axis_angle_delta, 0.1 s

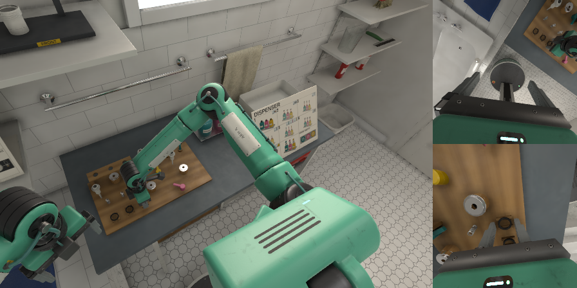R 570 -140 34, -1 0 -100, -91 41 1, 42. L 454 123 371, 0 0 -100, 0 -100 0, 110. Base. Camera 149 98 957, 29 -56 -78, -84 -54 8

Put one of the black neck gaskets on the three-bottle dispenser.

right position: 0.0 0.0 0.0; rotation: -0.15 0.99 -0.09 0.1; gripper: 1.7
left position: 0.0 0.0 0.0; rotation: 0.97 -0.23 -0.01 0.1
base: 0.0 0.0 0.0
